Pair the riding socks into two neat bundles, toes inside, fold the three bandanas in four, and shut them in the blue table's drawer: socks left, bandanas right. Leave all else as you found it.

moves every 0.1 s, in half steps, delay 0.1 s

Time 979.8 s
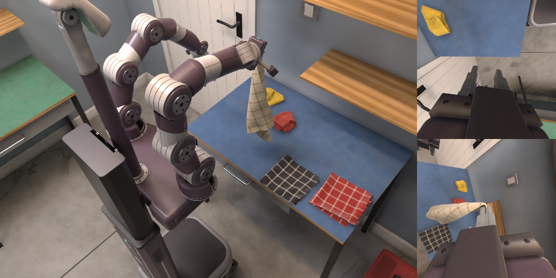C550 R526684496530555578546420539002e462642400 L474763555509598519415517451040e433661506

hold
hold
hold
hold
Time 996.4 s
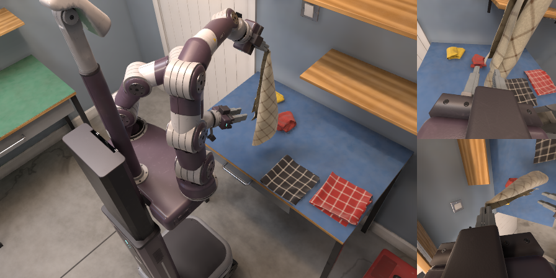C550 R530684501556572542452569446002e471640414 L511764502580537547551500414032e462674473

hold
L504500504500500500503
L511500512500500500495
R497498500 L518502517
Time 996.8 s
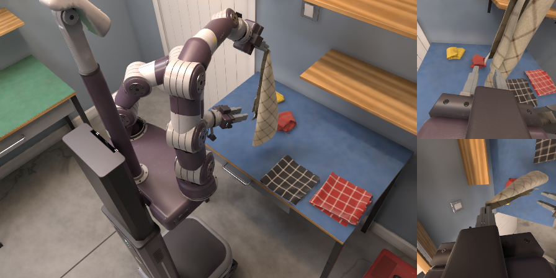C550 R530684501556572542452569446002e471640414 L513764503580537547551500414027e462674474

L523504520
L524504518
L524504518
L524506518
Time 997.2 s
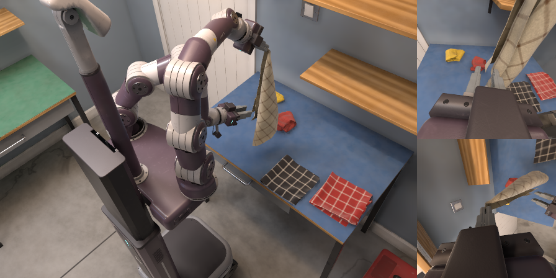C550 R530684502556572542452569446002e471640414 L518765507580537548551500414027e463676478

L523508517500500500503
L523508514
L521508511500500500495
L515506508
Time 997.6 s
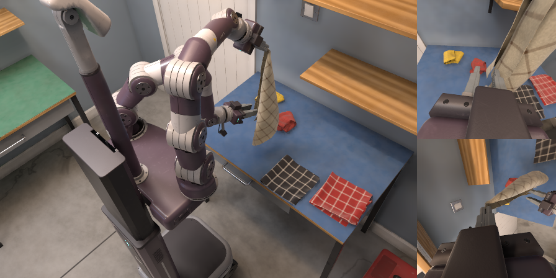C550 R530684502556572542452569446002e471640414 L524767511580537548552500414028e465678481

L508504503
L501502501
hold
hold
